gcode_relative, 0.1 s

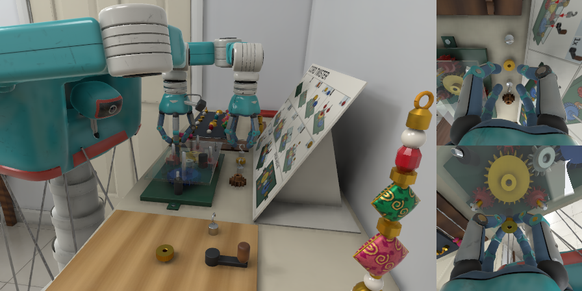R 296 68 64, 0 1 -100, -92 -39 0, 20, tips 0 -17 122, 17 0 122, 0 17 122, -16 0 122. L 469 108 68, 0 0 -100, 59 81 0, 40, tips 0 26 123, 27 0 124, 0 -27 124, -27 0 124. Base. Camera 595 -604 314, -24 91 -34, 96 27 3

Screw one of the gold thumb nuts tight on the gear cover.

T1 G91 G1 X0.0 Y0.0 Z0.0 A-0.3 B0.3 C-12.9 S5.1
T1 M100 (thumb) 0.0 2.9 -1.6
T1 M100 (index) -2.9 0.0 -2.5
T1 M100 (middle) 0.0 -2.0 -2.0
T1 M100 (ring) 1.9 0.0 -2.0
T2 G91 G1 X0.0 Y0.0 Z0.0 A0.0 B0.0 C0.0 S39.4
